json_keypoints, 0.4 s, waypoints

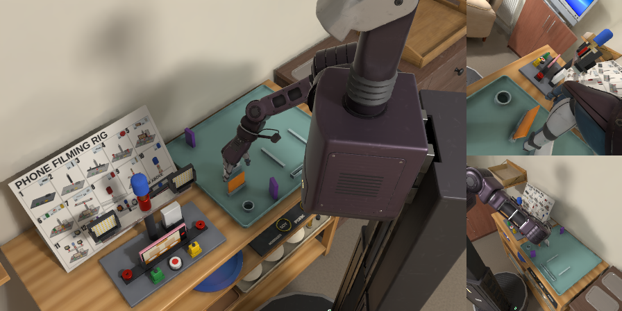R 288 -321 102, 0 0 -100, 65 76 0, 55, tips 13 -7 104, 13 85 105, 6 37 62, -8 34 55, -18 33 50. Base. Camera 175 540 1184, 9 -65 -76, -99 -13 -1
{"arm": {"points": [288.0, -321.4, 222.2, 264.3, -350.0, 102.1, 312.5, -293.0, 102.2], "thumb": [13.1, -6.7, 104.2], "index": [12.9, 84.5, 105.3], "middle": [5.6, 36.7, 62.0], "ring": [-8.5, 33.6, 55.4], "little": [-18.0, 32.6, 49.8]}, "base": [0.0, 0.0, 0.000]}

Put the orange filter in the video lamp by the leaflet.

{"arm": {"points": [290.6, -323.1, 191.6, 265.9, -350.6, 71.5, 313.9, -293.9, 71.7], "thumb": [13.1, -6.5, 104.3], "index": [12.8, 84.8, 105.3], "middle": [5.6, 36.7, 62.1], "ring": [-8.5, 33.7, 55.4], "little": [-17.6, 32.7, 49.5]}, "base": [0.1, 0.2, 0.000]}
